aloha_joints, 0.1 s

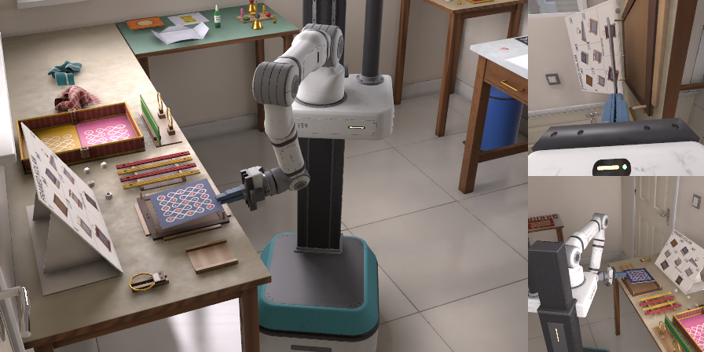R joints 12 79 132 -129 104 113, 407 -248 62, 47 -87 -11, -6 9 -99, 2. Torso joints 573. Base. Camera 1871 86 1037, -85 -12 -52, -13 99 -2
[0.215, 1.371, 2.295, -2.257, 1.807, 1.964, 0.01, 0.573, 0.000, 0.000, 0.000]

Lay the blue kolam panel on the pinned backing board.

[0.300, 1.402, 2.329, -2.320, 1.885, 1.985, 0.00, 0.573, 0.000, 0.000, 0.000]
